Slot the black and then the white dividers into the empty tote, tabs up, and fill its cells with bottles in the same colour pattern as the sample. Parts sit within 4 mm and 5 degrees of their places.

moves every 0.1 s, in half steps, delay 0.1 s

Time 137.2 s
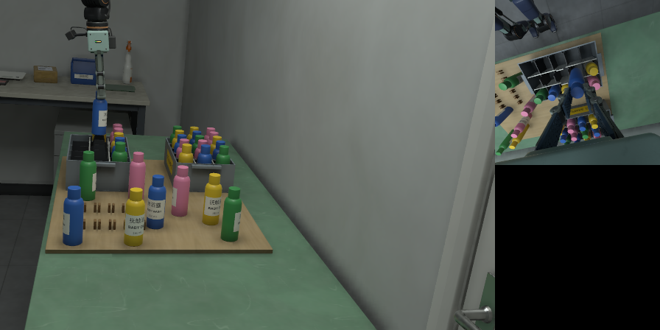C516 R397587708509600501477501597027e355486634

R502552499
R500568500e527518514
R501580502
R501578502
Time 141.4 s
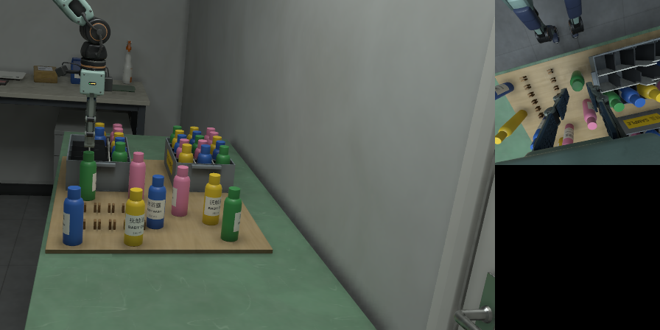C516 R405606642498600501477499597045e347479610

R501506502
R500502500
hold
hold
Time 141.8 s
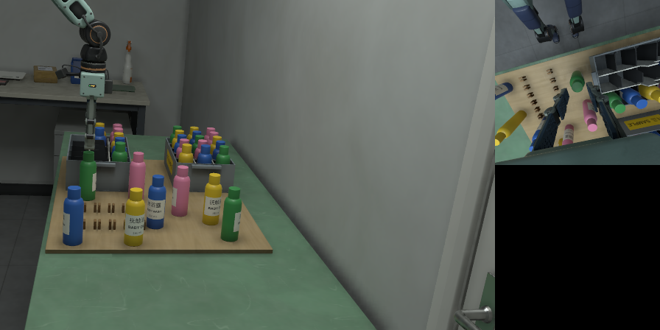C516 R405607642498600500477499597045e348480610

hold
R500514500e513504494
R500528500e523508495
R500534500499502498500e523510500
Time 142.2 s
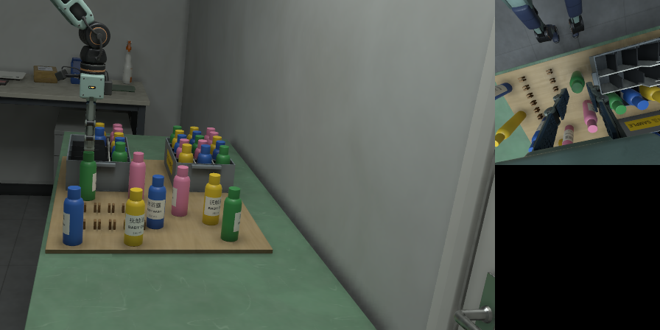C516 R405609642498600500477499597044e349480610

R499534498e523510502
R500524500
R500516500
R500510500
